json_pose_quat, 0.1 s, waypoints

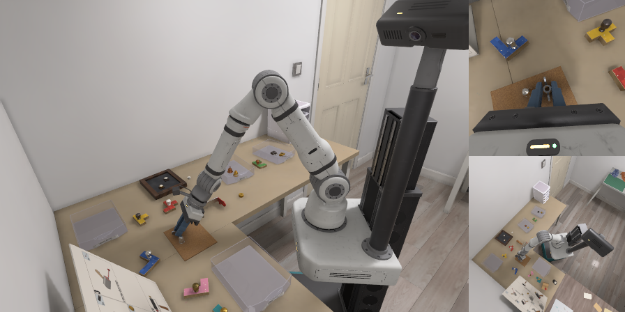R 600 109 822, 54 27 -80, 45 -89 0, 17. Base. Camera 299 794 1489, 10 -88 -46, -99 -10 -4
{"arm": {"position": [0.600, 0.109, 0.822], "rotation": [0.074, -0.923, -0.219, -0.307], "gripper": 0.017}, "base": [0.000, 0.000, 0.000]}

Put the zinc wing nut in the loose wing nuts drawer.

{"arm": {"position": [0.600, 0.109, 0.842], "rotation": [0.075, -0.924, -0.216, -0.306], "gripper": 0.000}}
